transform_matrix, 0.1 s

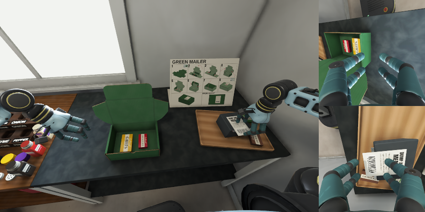R 338 -499 120, 0 1 -100, 98 -20 0, 54, tips 18 -35 131, 19 35 131, -19 35 131, -19 -35 131. L 465 222 161, -7 -42 -90, 16 89 -43, 30, tips 18 23 131, 19 -23 131, -19 -23 131, -19 23 131. Base. Head -15 47. Camera 129 -21 612, 66 -18 -73, -26 -97 0
right matrix: 0.198 0.980 0.003 0.338 0.980 -0.198 0.006 -0.499 0.006 0.001 -1.000 0.120; gripper: 0.054; thumb: 0.018 -0.035 0.131; index: 0.019 0.035 0.131; middle: -0.019 0.035 0.131; ring: -0.019 -0.035 0.131
left matrix: -0.985 0.159 -0.074 0.465 0.175 0.890 -0.421 0.222 -0.001 -0.427 -0.904 0.161; gripper: 0.030; thumb: 0.018 0.023 0.131; index: 0.019 -0.023 0.131; middle: -0.019 -0.023 0.131; ring: -0.019 0.023 0.131
base: 0.000 0.000 0.000
head: -0.261 0.820

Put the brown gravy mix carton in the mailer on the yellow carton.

right matrix: 0.413 0.911 0.000 0.322 0.911 -0.413 -0.003 -0.577 -0.002 0.001 -1.000 0.114
left matrix: -0.985 0.159 -0.074 0.465 0.175 0.891 -0.420 0.222 0.000 -0.426 -0.905 0.161; gripper: 0.031; thumb: 0.018 0.024 0.131
